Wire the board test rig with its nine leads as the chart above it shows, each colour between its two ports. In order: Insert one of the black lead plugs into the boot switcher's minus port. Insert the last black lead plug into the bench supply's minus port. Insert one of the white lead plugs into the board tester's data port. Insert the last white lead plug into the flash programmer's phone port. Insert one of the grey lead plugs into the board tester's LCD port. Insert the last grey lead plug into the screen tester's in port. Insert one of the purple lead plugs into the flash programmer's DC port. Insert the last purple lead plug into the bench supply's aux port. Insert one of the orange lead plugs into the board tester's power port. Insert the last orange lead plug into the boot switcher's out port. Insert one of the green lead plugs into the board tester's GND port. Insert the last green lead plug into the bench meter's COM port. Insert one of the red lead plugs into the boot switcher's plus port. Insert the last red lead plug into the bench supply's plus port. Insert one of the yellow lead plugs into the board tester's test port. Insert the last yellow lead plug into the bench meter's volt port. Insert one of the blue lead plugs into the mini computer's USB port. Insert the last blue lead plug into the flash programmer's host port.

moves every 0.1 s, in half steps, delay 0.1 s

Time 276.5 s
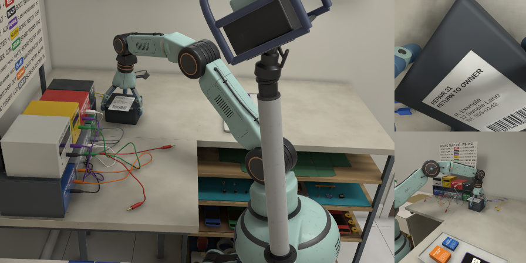C530 R442692624492600503506503400126t500444649i567542646m430534646e510617563

Ri482485506
Ri482484506m522498505
hold
Ri481487506
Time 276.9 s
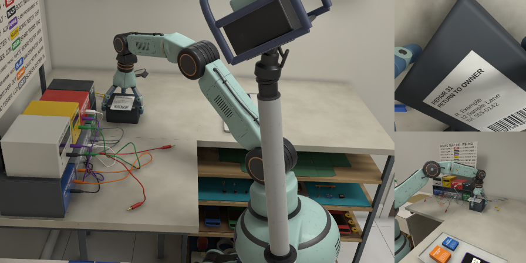C530 R442691625492600503513504401126t500444649i569539646m431535646e509618564

Rt500503500i485491505m515495504
Rt500501500i495498502m505499502
Rt500499500i501501500m499500500
Rt500497500i502501500m498502500
Rt500495501i503501500m497502501
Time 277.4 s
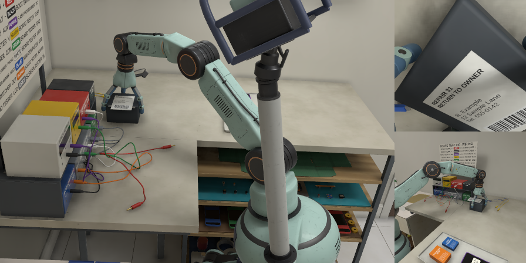C530 R442692626492600502514504401131t500443649i571542645m428537645e509618564

Rt500478498i509504495m493507496
Rt500477497i509504495m494508496
Rt500481495m497507496
R500500500500498500500t500490496i499500501m499505498
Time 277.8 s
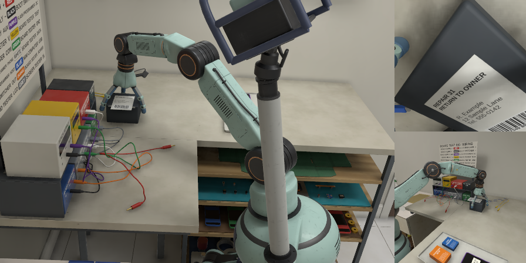C530 R442692626492600502514503401142t500421647i580546641m420544641e509618565

Rt500494498i495498504m502500501
Rm505497503
hold
Ri498499501m504497503
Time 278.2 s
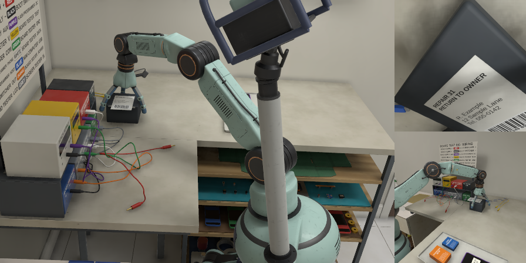C530 R442692626492600502515503401142t500413644i577544643m422546642e509619565

Rm504497503
Rm504497503
Ri499499500m505497503
Rm505497503
Ri499499500m506497503
hold
R503498501m506497503
R503476501i499501500m506497503
R501452502i500501500
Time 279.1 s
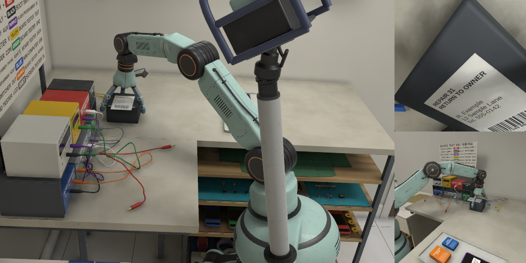C530 R442691626492600502515503401142t500413644i575543644m424543644e510618565

R500436500
R499428498m498501499
R500432500m496502498
R500442500
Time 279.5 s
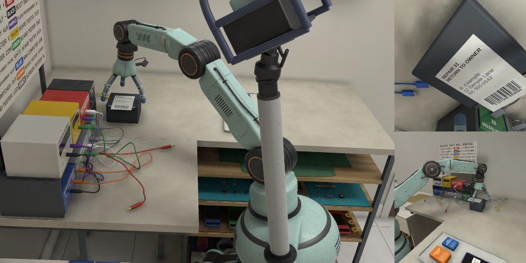C530 R442677626491600502515503401142t500413644i575544644m428542645e510618565

R500468500
hold
hold
hold
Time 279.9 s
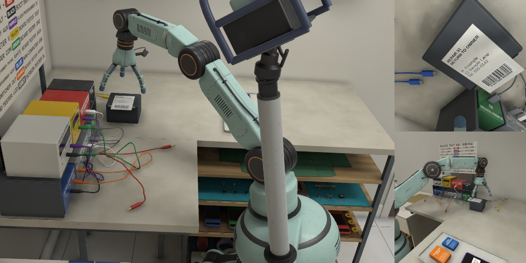C530 R442671626492600502515503401142t500413644i575544644m425543644e510618565

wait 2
Rt500501500i499499501m501500501
Rt500503501i497498502m502499502
Rt500504502i496498503m504498502
Ri497498502m504498502
hold
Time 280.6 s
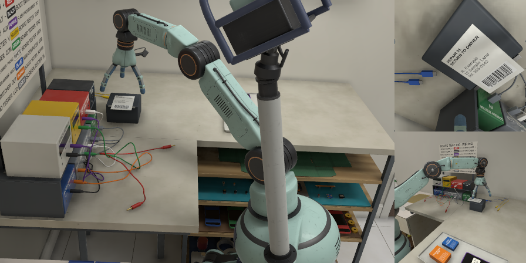C530 R442671626492600502515503401142t500417646i572542646m428541646e510618565

hold
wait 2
R514494484498510501500t500512500i489494500m511494500
R532488466495524503500
R550480448491538504500t500511500i490494500m509494500
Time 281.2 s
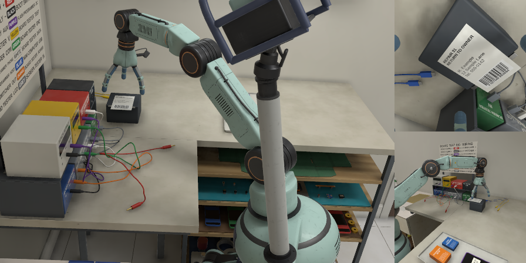C530 R445670623491600501507502400129t500427647i562536647m438536647e513612561

R560480436488548504500t500507500i490494500m509494500
R565478429485558501500t500506500i490494500m510494500
R566476427482564500500t500505500i490494500m510495500
R563476430482568500500t500506500i490494500m509495500
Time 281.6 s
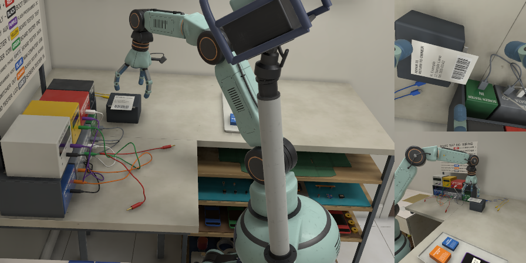C530 R459665607487599495465491407106t500436647i551530647m449530647e527596547

R561478434481568498500t500507500i490494500m510494500
R560480436480568496500t500508500i490494500m510494500
R556480438480566496500t500509500i490494496m510494497
R548484436479566495500t500509500i490494492m510494492
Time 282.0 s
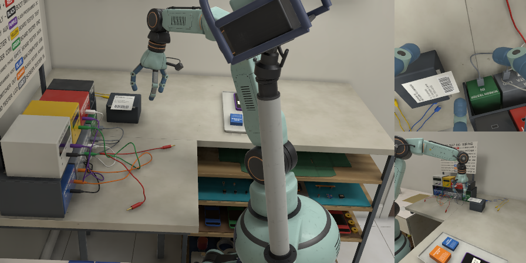C530 R472661593484598490423481439082t500445647i539522646m460523646e539588534

R541490435479566493500t500509500i488493487m510494489
R537494430479566493500t500509499i490494490m510494489
R530498429479566493500t500512493i490495494m510494493
R521504427476566492500t500512490i491495498m509495497
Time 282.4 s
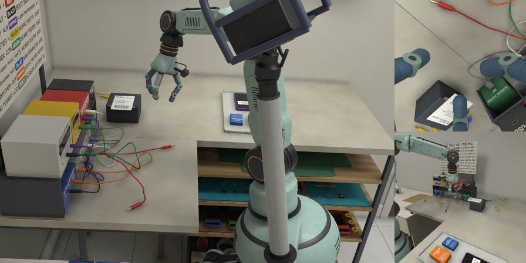C530 R480659577481597484403479488053t500457645i526515634m473515634e549584523

R515510428475564490500t500512488i494497499m508496499
R509514428477564489500t500511492i495497499
R502516428476564487500t500508496i496498500m505497500
R497520428476564487500t500506499m503498500
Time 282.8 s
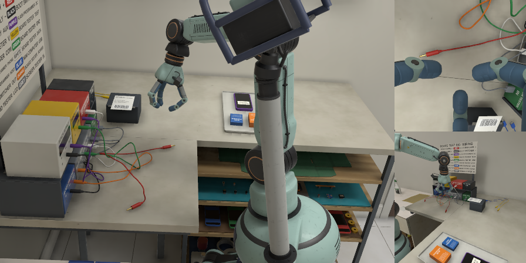C530 R482662561479595477409489539031t500472633i519511633m481511633e556583516

R493522428476562487500t500505499
R493524428473562487500t500505500
R493524428472564485500t500503499i498499499m502499499
R493524428473562482500t500506498i493496496m507496496
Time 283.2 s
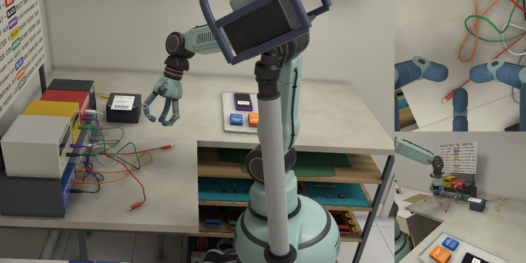C530 R480668544476592470438509578025t500478633i517510633m483510633e562582514

R493524423473562482500t500502499i497498498m503498498
R492524421473560482500t500502501i502501501m498501501
R492526417472562480500
R493528414472560480500t500500501
